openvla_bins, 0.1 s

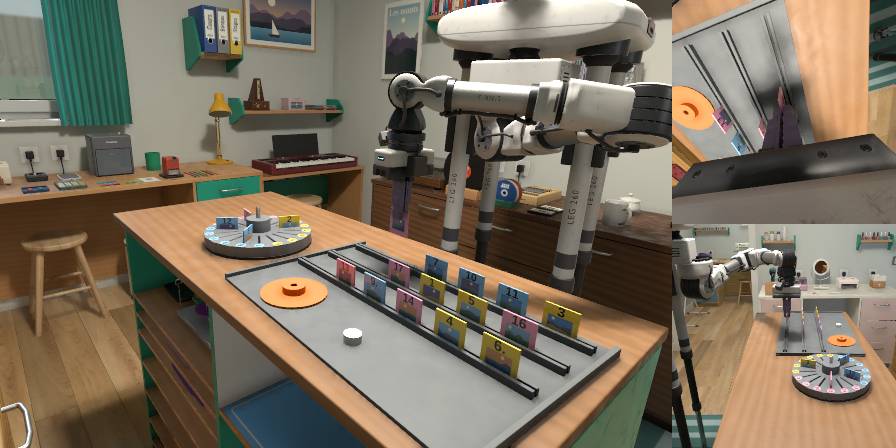R 124 -23 829, -4 96 29, 83 -13 54, 2. Base. Camera 336, 2 -96 -29

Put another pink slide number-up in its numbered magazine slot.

116 121 136 129 142 134 0 128 128 128
